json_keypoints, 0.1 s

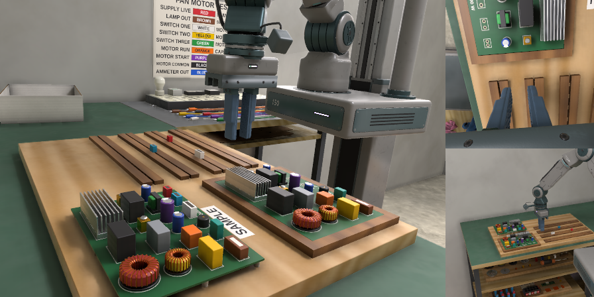R 504 298 93, 0 -1 -100, 99 14 0, 20. Camera 784 785 216, -45 -86 -26, -89 45 6
{"arm": {"points": [504.0, 299.2, 213.0, 484.3, 295.6, 93.0, 523.7, 301.1, 93.0]}}

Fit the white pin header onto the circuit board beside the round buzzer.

{"arm": {"points": [524.3, 253.7, 210.8, 504.5, 249.7, 90.9, 543.9, 255.2, 90.8]}}
